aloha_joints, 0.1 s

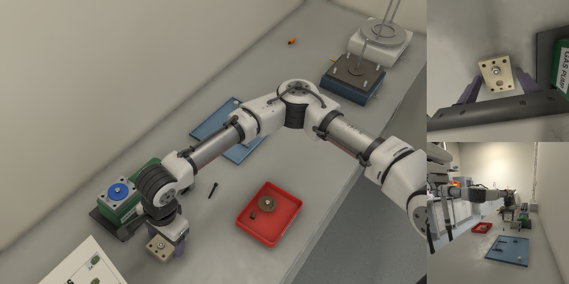R joints 24 85 -93 100 85 -88 -10, 699 223 21, -1 -1 -100, 100 -7 -1, 75. Torso joints 613. Base. Camera 379 533 866, 36 -55 -75, -82 -57 3
[0.423, 1.486, -1.626, 1.750, 1.483, -1.544, -0.167, 0.68, 0.613, 0.000, 0.000, 0.000]

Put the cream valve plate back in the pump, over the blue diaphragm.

[0.423, 1.489, -1.634, 1.751, 1.483, -1.535, -0.164, 0.68, 0.612, 0.000, 0.000, 0.000]
